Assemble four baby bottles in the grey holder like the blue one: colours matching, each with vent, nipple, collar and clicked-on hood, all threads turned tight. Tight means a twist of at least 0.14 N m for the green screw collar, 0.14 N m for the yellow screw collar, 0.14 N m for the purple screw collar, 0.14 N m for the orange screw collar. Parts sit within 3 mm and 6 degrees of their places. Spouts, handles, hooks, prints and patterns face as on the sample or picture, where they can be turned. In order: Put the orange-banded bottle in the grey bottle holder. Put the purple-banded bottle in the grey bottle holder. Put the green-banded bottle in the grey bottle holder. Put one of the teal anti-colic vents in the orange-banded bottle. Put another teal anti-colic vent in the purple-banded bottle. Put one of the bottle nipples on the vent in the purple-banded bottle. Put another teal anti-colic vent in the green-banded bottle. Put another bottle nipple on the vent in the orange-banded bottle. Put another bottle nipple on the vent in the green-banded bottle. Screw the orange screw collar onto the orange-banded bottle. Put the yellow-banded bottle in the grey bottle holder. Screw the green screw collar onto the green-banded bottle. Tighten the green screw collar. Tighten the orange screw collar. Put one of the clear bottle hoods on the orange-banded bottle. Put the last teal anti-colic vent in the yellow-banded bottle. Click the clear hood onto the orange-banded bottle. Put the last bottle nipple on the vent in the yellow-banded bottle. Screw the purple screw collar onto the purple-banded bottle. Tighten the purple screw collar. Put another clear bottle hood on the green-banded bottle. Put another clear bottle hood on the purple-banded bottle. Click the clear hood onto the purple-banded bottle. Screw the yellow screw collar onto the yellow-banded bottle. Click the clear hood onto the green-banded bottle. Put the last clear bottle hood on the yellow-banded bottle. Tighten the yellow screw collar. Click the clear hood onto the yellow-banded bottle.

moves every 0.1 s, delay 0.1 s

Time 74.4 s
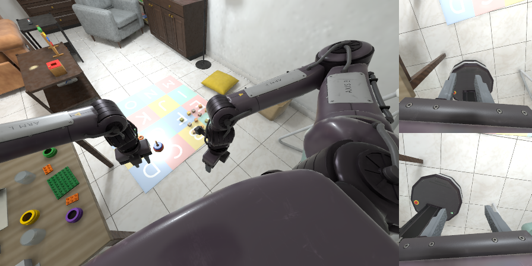C556 R518647311500600500561500579074e584551328 L444647311500600500592500539035e399546262 E472555

hold
hold
hold
hold
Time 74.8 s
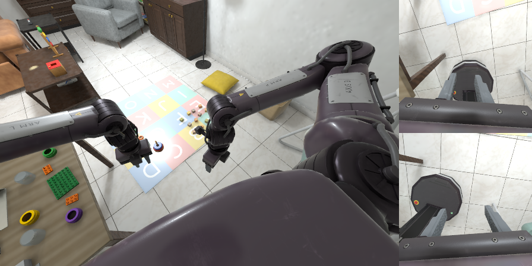C556 R518647311500600500561500579074e583551328 L444647311500600500592500539035e399546262 E472555

B501500501
B504499504
B507498507
B511496510
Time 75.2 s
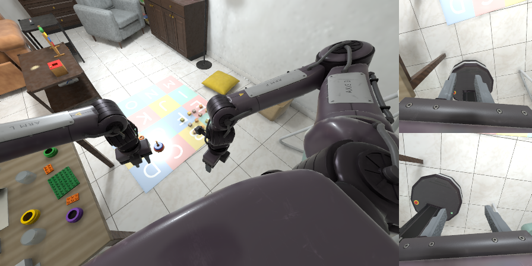C556 R518647311500600500561500579074e583551328 L444647311500600500592500539035e399546263 E472555

B514496513
B517495516
B520494519
B523493522
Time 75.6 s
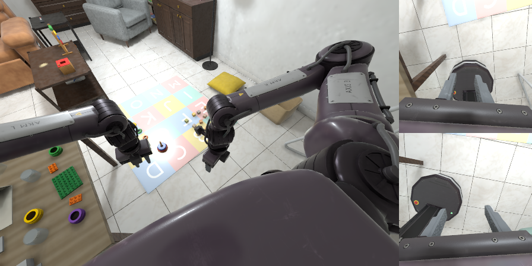C556 R518647311500600500561500579074e583551328 L444647311500600500592500539035e399546262 E472555

B526493525
B529492527
B531491530
B534490533
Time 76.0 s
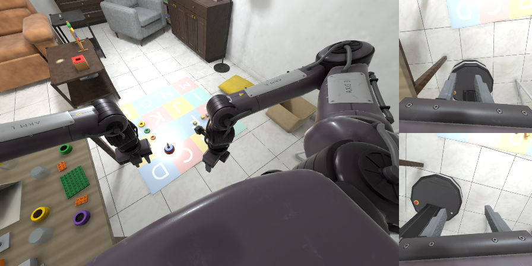C556 R518647311500600500561500579074e583551328 L444647311500600500592500539035e399546262 E472555

B536490535
B539489537
B541489539
B543488541
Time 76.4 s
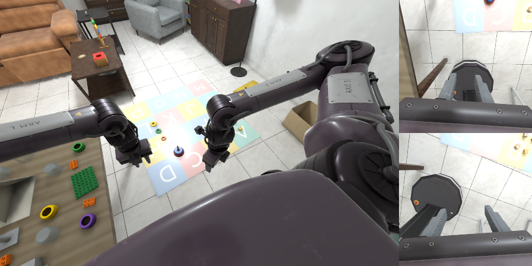C556 R518647311500600500561500579074e583551328 L444647311500600500592500539035e398546262 E472555

B545488543
B547487545
B549487546
B550486548
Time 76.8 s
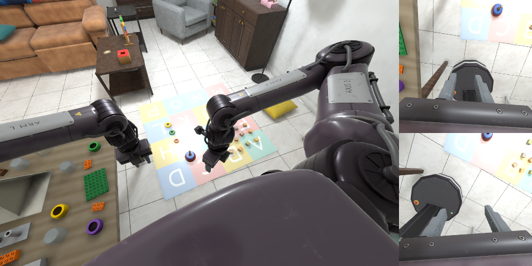C556 R518647311500600500561500579074e583551328 L444647311500600500592500539035e398546262 E472555

B551486549
B552486549
B553486550
B554486551
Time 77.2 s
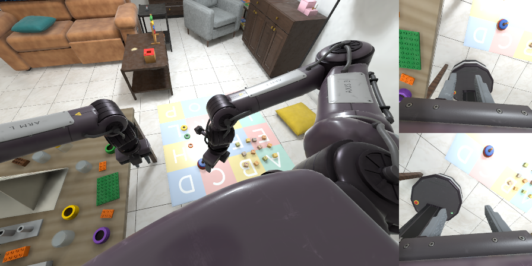C556 R517647311500600500561500579074e583551328 L444647311500600500592500539035e398546262 E472555

B554486552
B554486552
B554486552
B554486551
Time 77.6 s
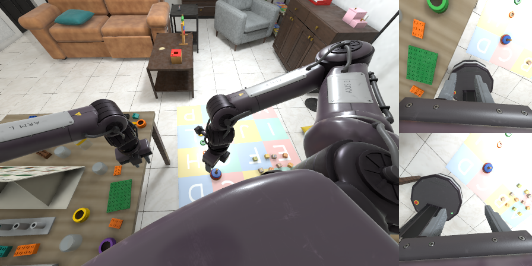C556 R518647311500600500561500579074e583551328 L444647310500600500592500539035e398546262 E472555

B554486551
B554486551
B554485551
B558482556
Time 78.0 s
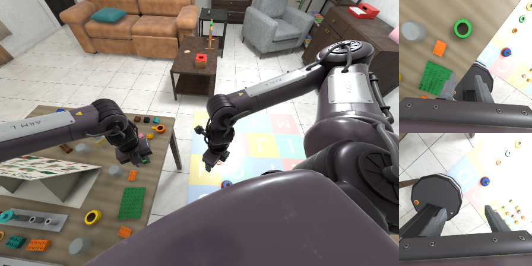C554 R520646316501600502561498579074e589552338 L446646316501600502592498539035e404547274 E472555

B557481555
B554482551
B550484548
B545488544
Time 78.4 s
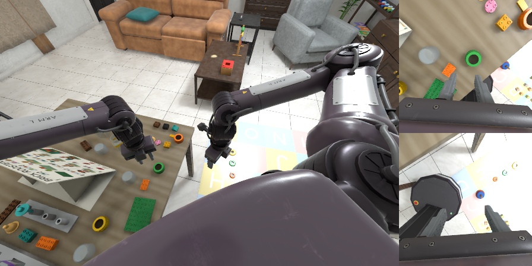C555 R519648317499600500561501579074e587552331 L446648316500600499592501539035e403547270 E472555

B542492541
B539493539
B538492537
B538490537
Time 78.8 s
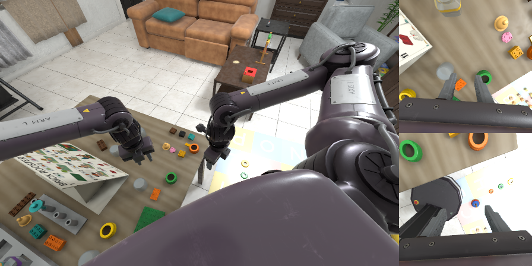C555 R523647317501600501561499579074e596552332 L450648316502600500592499539035e412548271 E472555

B537489535
B533489530
B529490527
R503501501 B526492525
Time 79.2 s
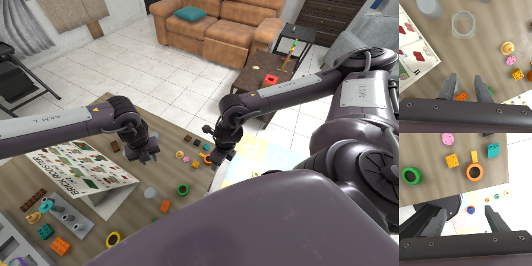C555 R527648315500600500561500579074e600553327 L454647315500600500592500539035e413547272 E472555

R498502503 B523494523
B521495521
B519495517
B515495513
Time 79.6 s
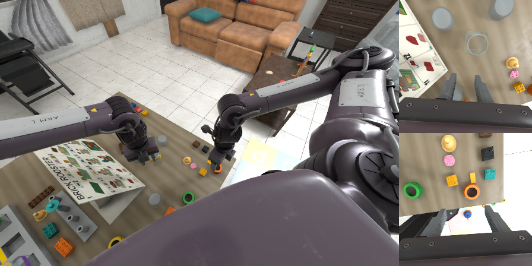C556 R527648313500600500561500579074e601552324 L453648313500600499592500539035e413546267 E472555

B511495510
B508496508
B505498507
hold
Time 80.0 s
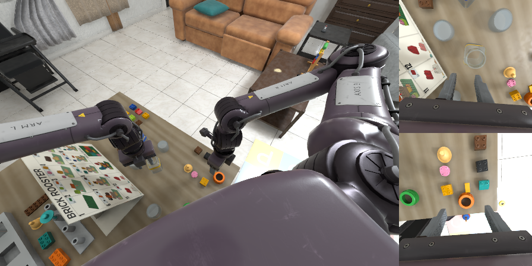C557 R523647304500600500561501579074e593551317 L450647304500600500592500539035e404544253 E472555

hold
hold
R506504505
hold
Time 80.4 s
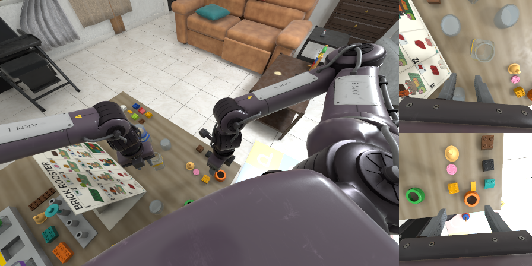C556 R524646308500600501561499579074e597551325 L451646308501600501592499539035e408545262 E472555

hold
hold
hold
hold
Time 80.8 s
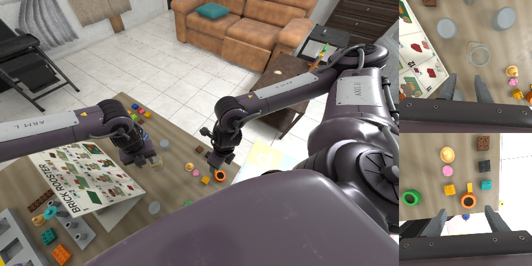C557 R524647307500600500561500579074e595551320 L451647307500600499592500539035e406545258 E472555

hold
R501499496 L500499496 E501500
E516501
E544502
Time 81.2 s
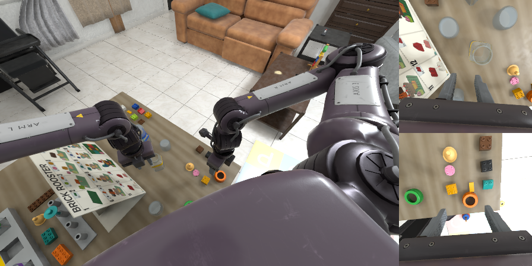C557 R525646306500600501562499578074e597551321 L451646308500600500593499537035e407545261 E473555

E577504
E605505
E618505
E614505
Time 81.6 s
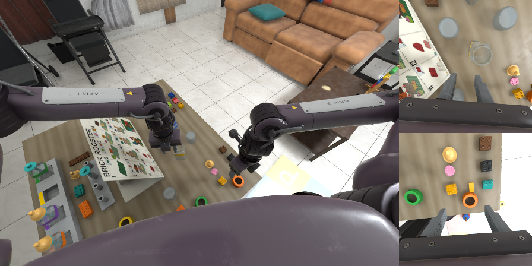C558 R552646293500600500588500548074e624550277 L485646322500600500600500499035e426544295 E495556

E593504
R501501497 E559503
L500500496
hold
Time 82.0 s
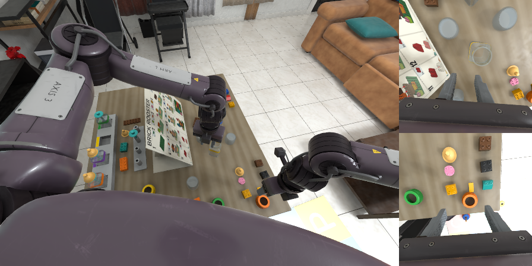C559 R568646273500600500598500518074e632550237 L514646322500600500594500467035e449544316 E514557

hold
hold
hold
hold
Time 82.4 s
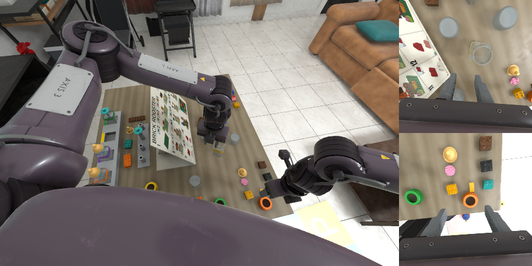C559 R570646273500600500599500517074e632550235 L516646323500600500594500466035e451544317 E514557

R512500502 L506501495501506500500
R523499507 L513502492503513499500
R538497513 L523504487505523497500
R552496519 L531506482506532496500
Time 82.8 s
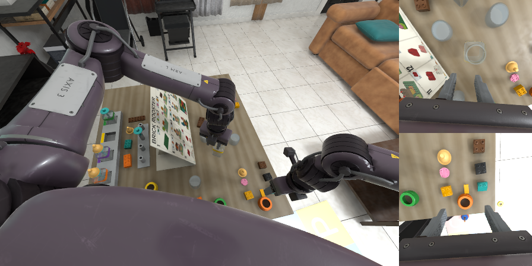C559 R578645277500600500599500517074e634549228 L521647320503600504585499448035e455544316 E514557

R558495522 L535507480507536495500
R560495524 L537507480506537494500
R560494524 L537507480505537493500
R559495524e497492525 L536508479504538492500e507502499
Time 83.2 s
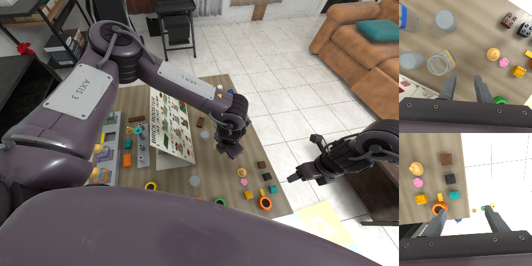C559 R603642288500600500599500517074e634549219 L536650312515598508544500410035e464544316 E514557

R557498523 L534511478503538491500e507505499
R553502520 L532515478501538491500
R537510512 L527521480500537492500
R520514506 L522526484499534492500
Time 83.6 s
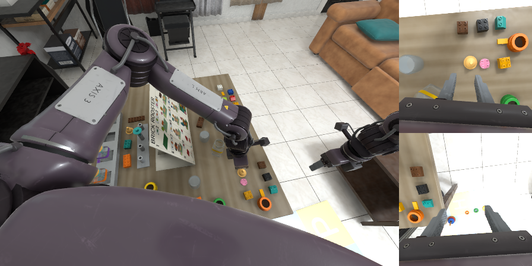C559 R624643297499600500599500517074e633548222 L549656303530595497488500401035e470546314 E514557

R508510500 L513525490499522495500
R502504498 L505521494500510498500
L501512496500503499500
hold
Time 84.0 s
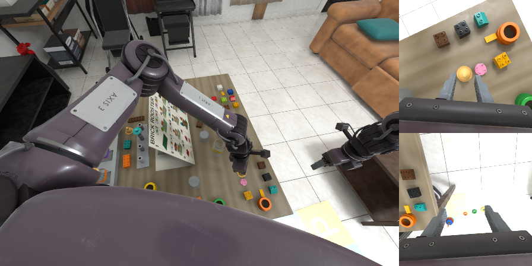C559 R625646298500600500599500517074e633548223 L552665300533594489467501406035e472552313 E514557

R501500496
hold
hold
hold
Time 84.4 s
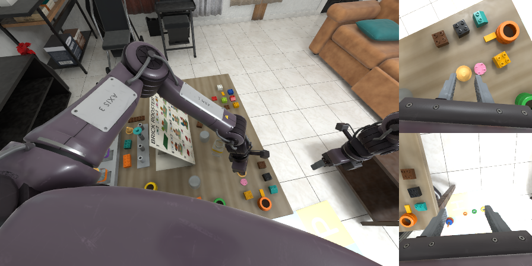C559 R626645298500600500599500517074e634548223 L553665301533594489467501406035e473552313 E514557

L503502498
L504502498
L503502498
hold
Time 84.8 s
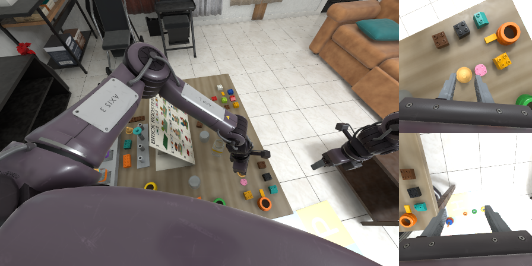C559 R625646298500600500599500517074e633548223 L554665301533594489467501406035e473553313 E514557

L500501497
hold
hold
L501503499
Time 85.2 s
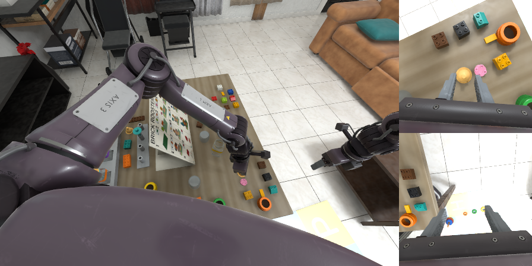C559 R625645298500600500599500517074e633548223 L553665300533594489467501406035e473553313 E514557

L501507499
L501512498
L501516498500500501500
L501515499
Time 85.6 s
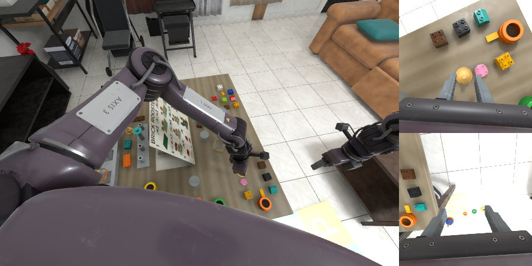C559 R626645298500600500599500517074e633548223 L554670301533594489467500406035e475556312 E514557

L501512498
L500507498
L500503498
hold
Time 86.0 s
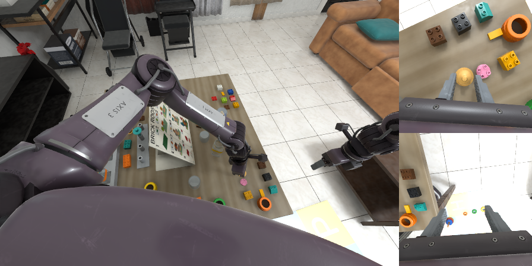C559 R625646298500600500599500517074e633548223 L553673301532594489467500406035e475558312 E514557

L500501498500500500474
hold
hold
hold
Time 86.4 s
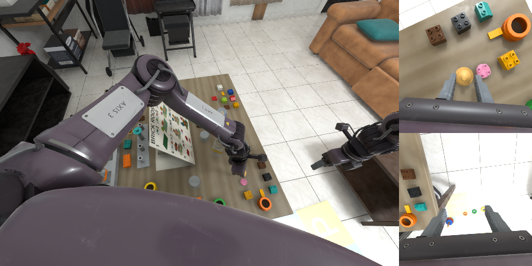C559 R625645298500600500599500517074e633548223 L554673301533594489467500406022e475558312 E514557

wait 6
L500500498
hold
hold
R501501497 L500499498
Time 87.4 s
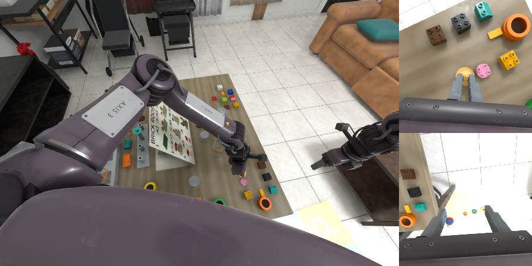C559 R625645298500600500599500517074e633548223 L553673301533594489467500406011e475558312 E514557

R495503493 L500491498
R487506489 L500481499500498500500
R475510482 L499464500500492500500
R464513475 L497449501500485501500
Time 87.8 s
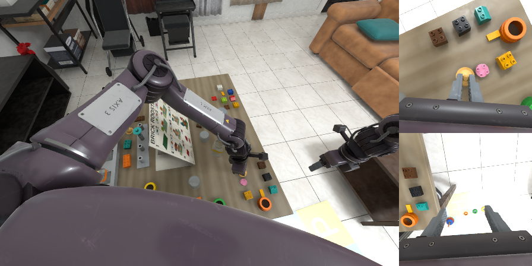C559 R621647295500600500599500517074e633549221 L553667301533594490469500405011e471552313 E514557

R458515470 L492443504500481501500e473469506
R456516469 L487443508500480500500e469468504
R455517469 L480446513500479500500
R455517470 L473450518500479501500
